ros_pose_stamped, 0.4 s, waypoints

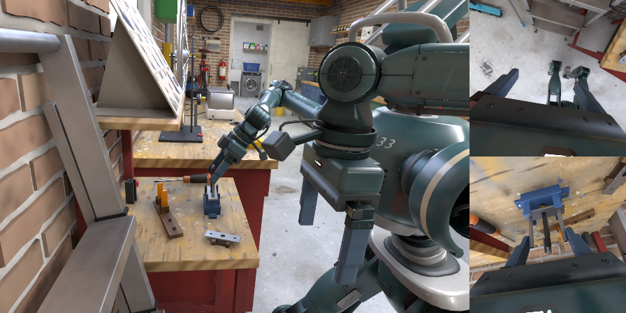R 425 -240 115, 57 1 -82, -1 100 0, 70. L 320 266 227, 0 0 -100, 0 -100 0, 110. Base. Camera 491 575 444, -15 -94 -32, -99 13 6
right_pose: {position: {x: 0.4253, y: -0.2399, z: 0.1148}, orientation: {x: -0.004, y: 0.954, z: 0.002, w: 0.299}}
right_gripper: {position: 0.0702}
left_pose: {position: {x: 0.3200, y: 0.2660, z: 0.2270}, orientation: {x: 1.000, y: 0.000, z: 0.000, w: 0.000}}
left_gripper: {position: 0.1100}
base: {forward: 0.0000, left: 0.0000, turn_left: 0.000}

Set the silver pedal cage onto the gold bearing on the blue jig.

right_pose: {position: {x: 0.4260, y: -0.2408, z: 0.1146}, orientation: {x: 0.000, y: 0.955, z: 0.002, w: 0.296}}
right_gripper: {position: 0.0830}
left_pose: {position: {x: 0.3201, y: 0.2660, z: 0.2260}, orientation: {x: 1.000, y: 0.000, z: 0.000, w: 0.000}}
base: {forward: -0.0001, left: -0.0001, turn_left: 0.000}
